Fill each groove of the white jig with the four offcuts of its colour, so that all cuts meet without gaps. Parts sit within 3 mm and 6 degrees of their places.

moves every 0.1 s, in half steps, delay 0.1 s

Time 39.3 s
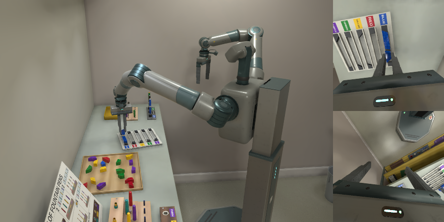C522 R565647754500600500444500417128e649566754 L431707672500600500405500470019e468597607

L501526498
L502524496
L501518494
L501512494
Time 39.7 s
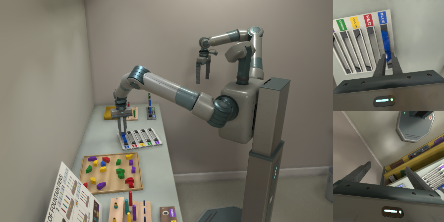C522 R565647755500600500444500417128e649566754 L431712672501600499405500470019e467600608

hold
L500502496
hold
hold
L500498496500500500513
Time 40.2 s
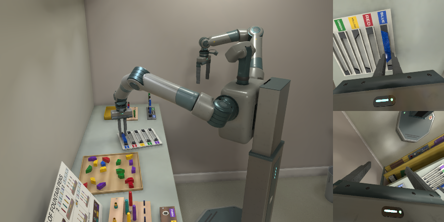C522 R565647755500600500444500417128e649566754 L431713671501600500405501470019e467600608

hold
hold
hold
L501488498
